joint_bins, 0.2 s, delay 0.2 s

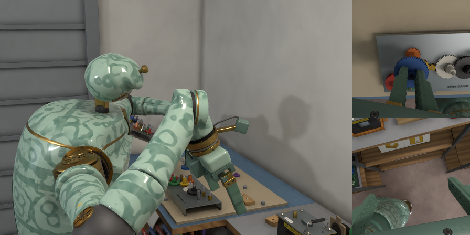R joints 112 75 -62 131 146 -122 81, 399 -293 316, 39 14 -91, 34 -94 0, 110. L joints 112 94 -100 130 127 -113 78, 343 414 126, 0 1 -100, 9 -100 -1, 13. Torso joints 269. Base. Camera 292 -1085 680, 0 97 -24, 100 0 0

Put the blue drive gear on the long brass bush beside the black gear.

128 128 128 128 128 128 128 255 123 99 129 126 124 136 151 1 128 128 128 128
